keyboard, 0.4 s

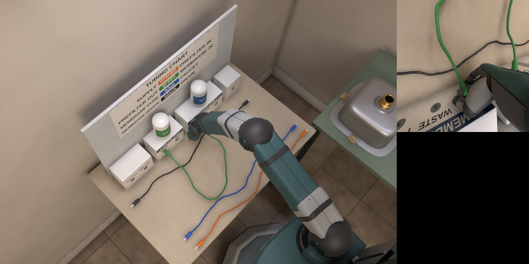R 0 1465 709, 0 60 80, -40 73 -55, 1, tips 23 36 103, 18 59 110, 7 45 63. Camera 2287, 1 91 42, 100 -1 0

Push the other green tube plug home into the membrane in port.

> d3 r2 s7 z20 thumb -4 -14 4 index -1 13 -2 middle 0 -2 7
